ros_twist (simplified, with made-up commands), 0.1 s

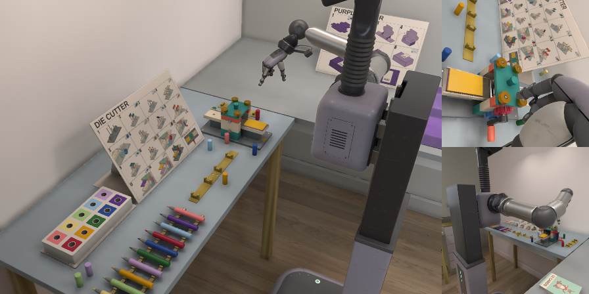R 391 -316 199, 0 0 -100, 64 77 0, 58, tips 13 -9 104, 13 87 105, 5 36 62, -8 34 55. Base. Camera -151 1112 1007, 38 -72 -59, -88 -47 0

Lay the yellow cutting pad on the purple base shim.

twist: {linear: {x: 0.000, y: 0.000, z: 0.000}, angular: {x: 0.00, y: 0.00, z: 0.00}}
gripper: {position: 0.058}
thumb: {thumb_x: 0.000, thumb_y: 0.000, thumb_z: 0.000}
index: {index_x: 0.000, index_y: 0.000, index_z: 0.000}
middle: {middle_x: 0.000, middle_y: 0.000, middle_z: 0.000}
ring: {ring_x: 0.000, ring_y: 0.000, ring_z: 0.000}
cmd_vel: {linear: {x: 0.000, y: 0.000}, angular: {z: 0.00}}
